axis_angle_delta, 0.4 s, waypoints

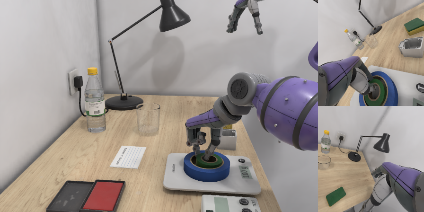R 463 90 330, 0 0 -100, 100 0 0, 96, tips 15 -12 123, 21 106 124, 4 106 125, -13 107 122. L 302 449 53, 5 6 -100, -99 -12 -5, 2, tips 15 -35 124, 16 -57 125, 7 -45 63, -10 -43 56. Camera -146 946 399, 74 -60 -31, -63 -78 0

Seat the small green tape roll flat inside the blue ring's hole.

right position: 0.0 0.0 0.0
left position: -0.2 0.1 -1.2; gripper: 0.0; thumb: 0.0 -0.3 -0.1; index: 0.0 0.3 -0.1; middle: 0.0 0.1 0.1; ring: 0.0 0.0 0.0
